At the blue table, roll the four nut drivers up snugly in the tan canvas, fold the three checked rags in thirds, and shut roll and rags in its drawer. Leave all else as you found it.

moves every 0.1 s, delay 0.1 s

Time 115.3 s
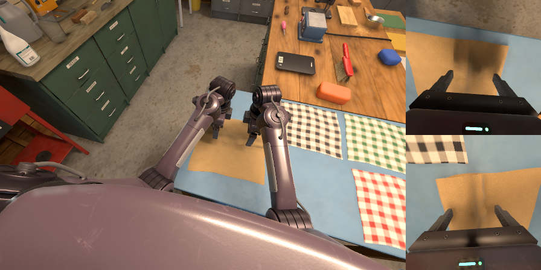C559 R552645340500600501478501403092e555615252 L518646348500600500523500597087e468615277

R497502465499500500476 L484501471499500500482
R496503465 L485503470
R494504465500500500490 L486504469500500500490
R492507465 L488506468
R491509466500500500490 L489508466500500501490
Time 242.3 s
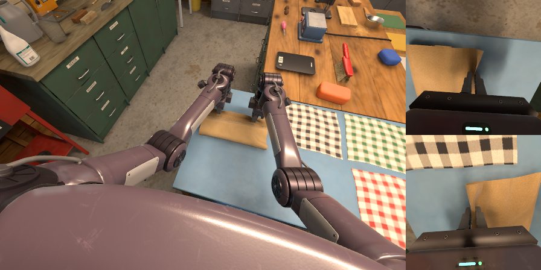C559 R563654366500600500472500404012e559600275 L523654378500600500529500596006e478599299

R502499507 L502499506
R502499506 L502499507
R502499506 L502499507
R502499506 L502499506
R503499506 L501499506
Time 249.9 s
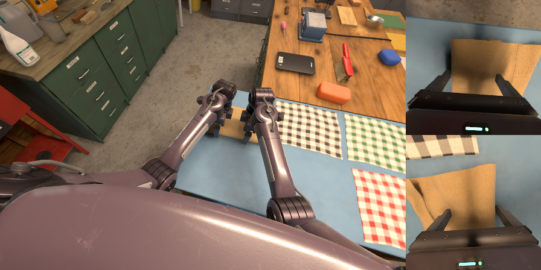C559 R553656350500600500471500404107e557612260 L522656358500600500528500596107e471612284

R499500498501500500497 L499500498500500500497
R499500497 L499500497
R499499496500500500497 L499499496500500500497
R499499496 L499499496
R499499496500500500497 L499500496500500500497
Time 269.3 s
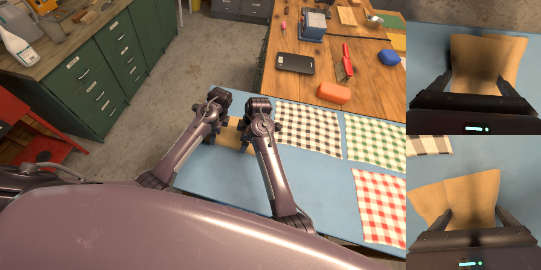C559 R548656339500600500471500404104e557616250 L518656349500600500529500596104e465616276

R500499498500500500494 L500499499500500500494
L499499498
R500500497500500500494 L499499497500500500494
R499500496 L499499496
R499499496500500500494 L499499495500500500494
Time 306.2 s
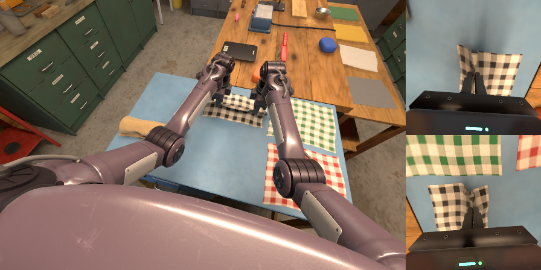C559 R563645370500600500473500404002e560596279 L522645381500600500527500596007e477597302

R498484491 L498484491
R495489481 L495489482
R492495472500501499500 L491495473
R490499468 L490498469
R490500468501500500500 L490500468501500500500
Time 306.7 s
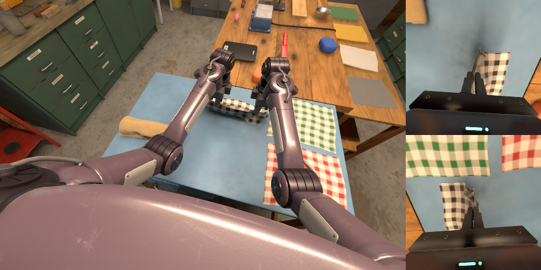C559 R561638362500600500473500404002e559602273 L519638374500600500527500596007e475603296

R491500469 L491501469
R492501470 L491501470
R491501470500500500500 L491501470500500500500
R491501469 L491501469501500500500
R491500468501500499500 L490500468
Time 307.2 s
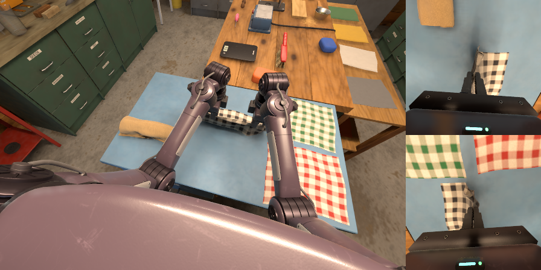C559 R555638346500600502473502404002e558612259 L515639357501600502527498596007e469613283

R491500468 L490500469
R490500469e504509477 L491500469501500500500
R491500470501500500500 L491500470e483508480
R491500470 L491500470501500500500
R491501469501500500500 L491500469501500500500
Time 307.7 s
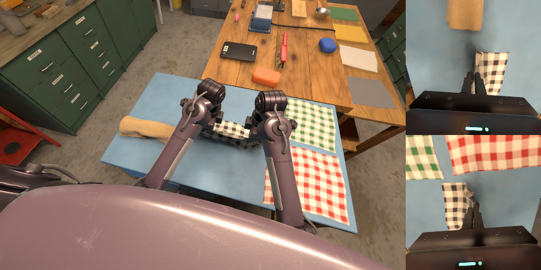C559 R550639329501600504473504404002e559618244 L509639340501600504527496596007e461619270

R491500469501500499500 L490501469501500500500
R491500469501500499500 L491500470501500499500
R491500470501500500500 L491500470501500499500
R491500470501500500500 L491500470501500500500
R492500473501500500500 L492500473501500500500
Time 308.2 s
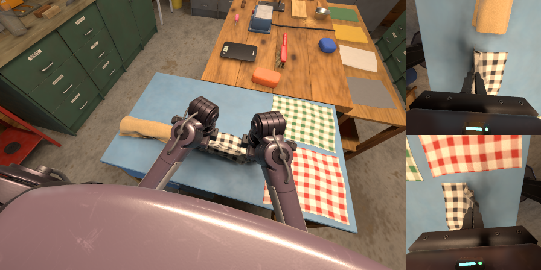C559 R545639313502600506473507404002e562621229 L504639324502600507527493596007e451621256

R493501477 L493500477
R495501481501500500500 L494501481501500500500
R496500483 L495501483
R495500483 L496500483
R495500483501500499500 L496500483
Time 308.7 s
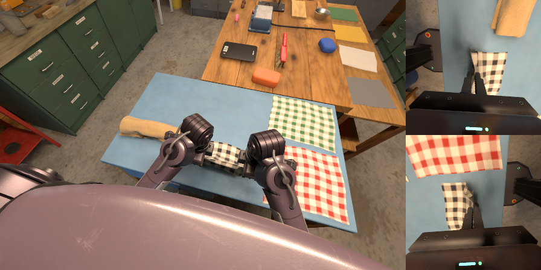C558 R542639301502600508473509404002e566621217 L501640312502600509527491596007e441621248

R496500483 L495500483501500500500
R496500485 L495500484
R497500490 L497500490
hold
hold
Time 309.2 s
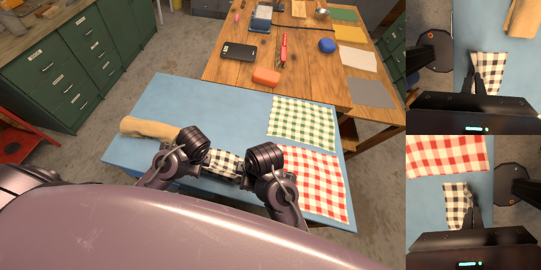C558 R539640293503600509473510404002e570620211 L499640305502599510527490596007e434619244

hold
hold
hold
R499500498
R499500498
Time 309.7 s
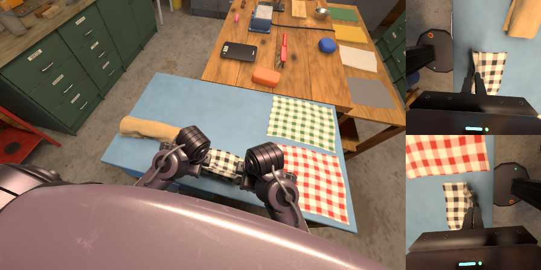C558 R539640293503600509473510404002e570620211 L499640304502599510527490596007e434619244

hold
hold
hold
hold
hold
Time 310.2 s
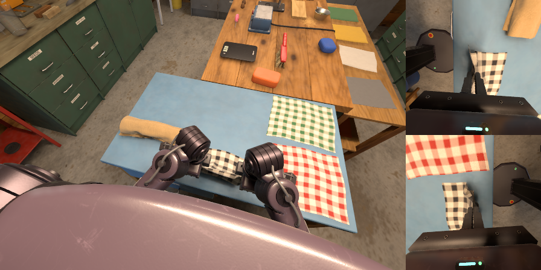C558 R539640293503600509473510404002e570620211 L499640305502600510527490596007e434619244

hold
R501500503 L501500504
R502500507 L503500509499500500500
R502500509499500500500 L504501511
R502501509 L503501511
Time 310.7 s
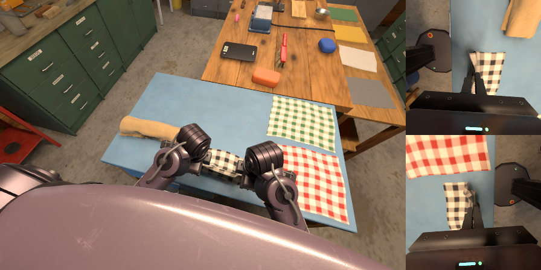C558 R540640295503600509473510404002e569620212 L499640307502600509527491596007e437620245

R502502508499500500500 L502501511499500500500
R502501508499500501500 L503501510
R503502509499500501500 L503502510499500501500
R503503510498500500500 L502503510498500501500
R503504510498500500500 L503504510498501500500
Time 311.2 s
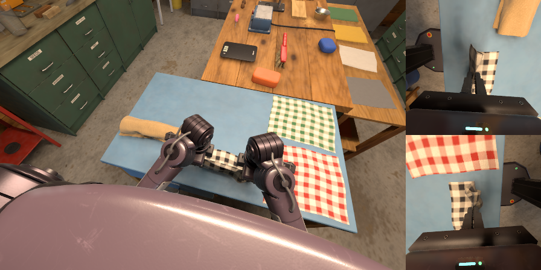C558 R541641300502600506473507404002e565621217 L501641313501600507527493596007e443621249

R503504510498500501500 L503504510498500500500
R502504509 L502504509498500501500
R503505508499500500500 L502505508
R503507508499500500500 L502507508499500501500
R502508508499500500500 L502508508498500500500
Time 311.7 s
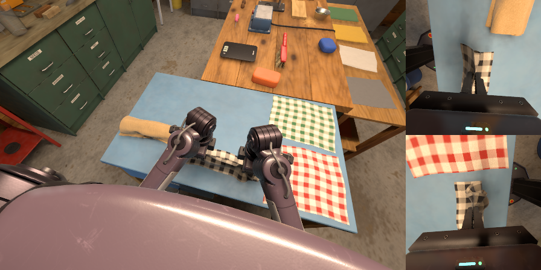C558 R543644306501600502473503404002e562621222 L503644319500600503527497596007e448621252

R502509507498500500500 L502509507498500500500
R502509506 L502509506
R501508505498500501500 L501508505499500501500
R501508503498500501500 L501508504498500501500
R501509503497500501500 L501509503497500501500
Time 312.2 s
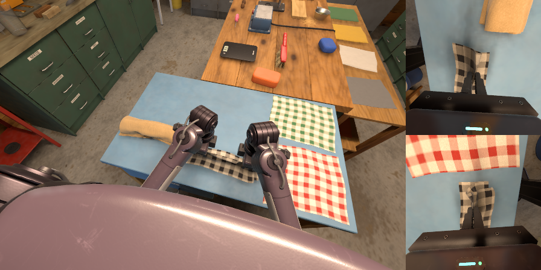C559 R544648309500600499473500404002e559621225 L504649323500600500527500596007e451621255

R501509502497500501500 L501509502497500500500
R501509502497500500500 L500509502497500500500
R500508501497500500500 L500508501497500501500
R500504500 L500504500
hold
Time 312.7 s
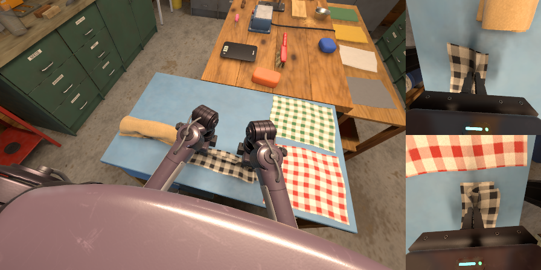C559 R544654311499600493473493404002e557621228 L504654325498600493527507596007e455621256

R500500499
L500500499
hold
hold
hold
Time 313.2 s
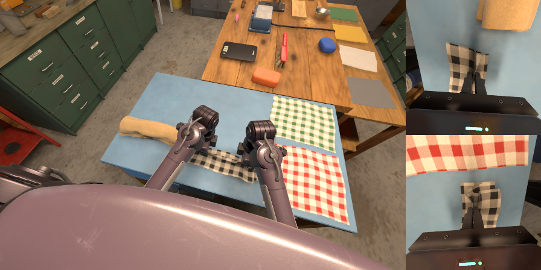C559 R545655312499600493473493404002e557621228 L504655325498600493527507596007e455621256

R500500500 L500500500
hold
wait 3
R500499499500500500510 L500499499500500500505
R502498498502500500506 L502497499501500500500
R504497499503500500516 L504496499503500499511
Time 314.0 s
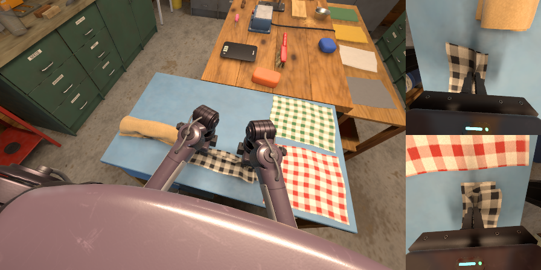C559 R545655312499600493473492404002e557621229 L504655325498600493527507596007e455621257

R504497500503500500500 L504496500503500499500
R503497502503500499524 L503497502503500499519
R502499503503500499500 L502498504503500499500
R502499505502500500514 L501499505502500499505
R502499505502500500500 L501499505
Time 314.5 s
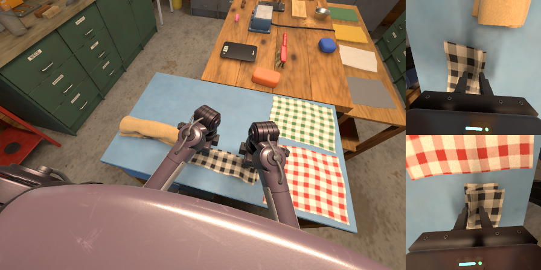C558 R547654313499600499473498404031e558621227 L506653327500600498527502596031e454621257

R501499506502500499505 L502499506501500500504
R502499507 L502499507
R502499507500500500504 L502499507501500500505
R502499507 L502499507
R502499507500500500503 L502499507500500500503
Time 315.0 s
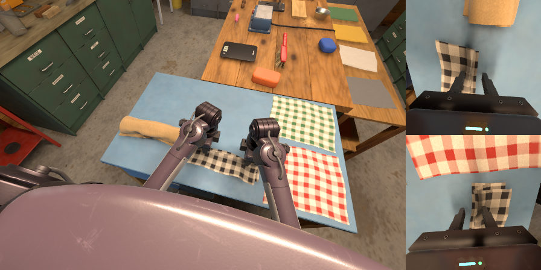C559 R548653317500600500473500404040e558621230 L508653331500600500527500596040e455621260

R502499507 L502499507
R502498507500500500503 L502498507500500500503
R502493507 L502493506
R502488506 L501488506
R501485505 L501485505
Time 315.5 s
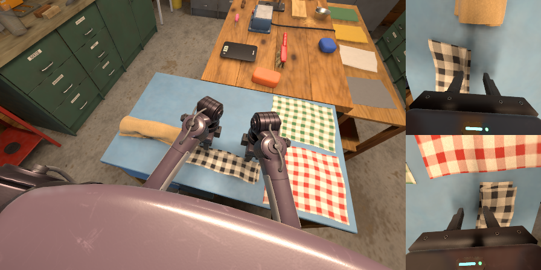C559 R549651322500600500473500404046e558621234 L509651335500600500527501596046e458620263

R501485504 L501486504
R500491502 L500491502
L500496500
R500499499
hold
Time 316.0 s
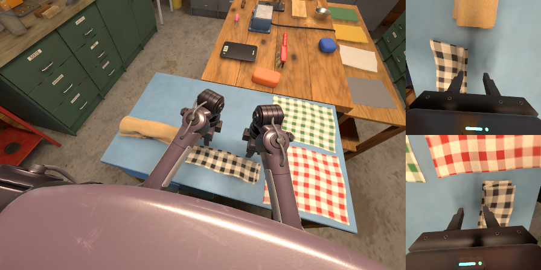C559 R549647323500600500473500404046e558620238 L509647337500600500527500596046e460620266

hold
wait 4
B500498500
B500491500
L500499498 B500480500
B500469500
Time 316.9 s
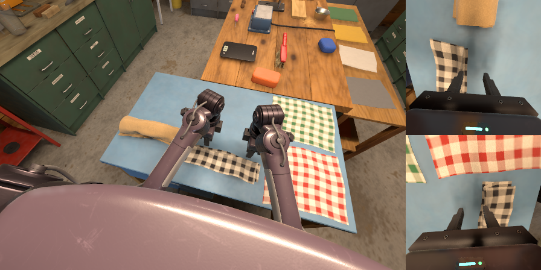C559 R550647323500600500473500404046e559620237 L510647336500600500527500596046e461620266

B500460500
B500452500
B500446500
B500443500
B500441499
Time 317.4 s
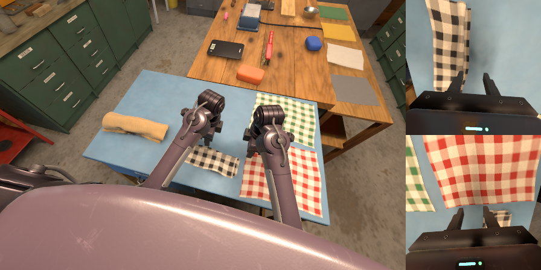C559 R550647323500600500473500404046e558620237 L510647336500600500527500596046e460620266

B500440499
B499441500
L500500499 B499445500
B500450500
B501457500
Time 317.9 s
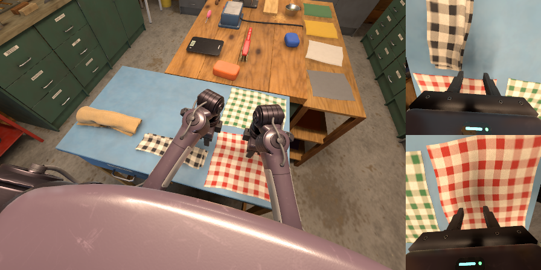C559 R549647323499600500473500404046e557620238 L509647336499600500527500596046e459620266

B500466500
B500475500
B500485500
B500494500
hold
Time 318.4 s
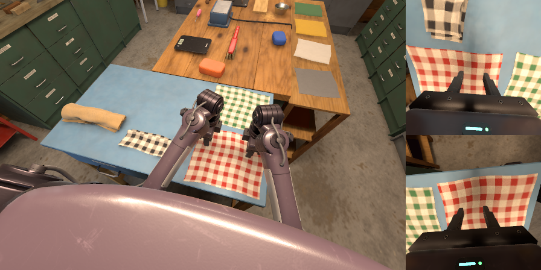C558 R549647324499600500473500404046e556620238 L508647337499600500527500596046e458620266

hold
hold
hold
R502500499 L502500498
R503504499 L503504497
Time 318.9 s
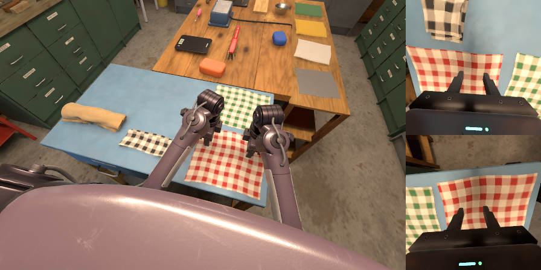C559 R550647323500600500473500404046e558620237 L509647336500600500527500596046e460620266

R505509500 L504509497
R506512500 L504511497
R506512500 L504511497
R504510499 L504510497
R502508499 L502509498
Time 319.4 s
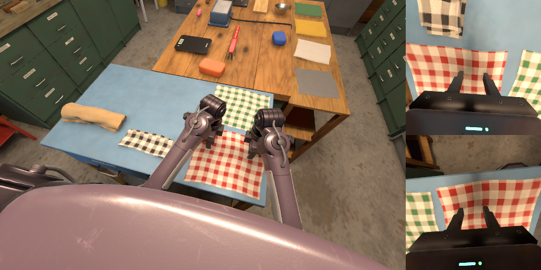C559 R552651324500600500473500404046e558620236 L511651335500600500527501596046e459620265

R500508499 L500508499
R500508499 L499507499
L500504499
L500501499
hold
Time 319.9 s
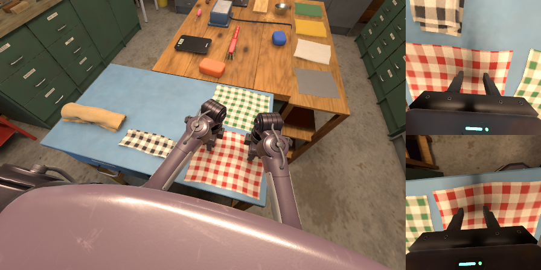C559 R553656324500600500473500404046e558620235 L512656335500600500527501596046e459620264

hold
hold
hold
R499499499
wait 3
R500501499 L500500499
L500501499
R499502499 L499501499
R499502499 L499501499
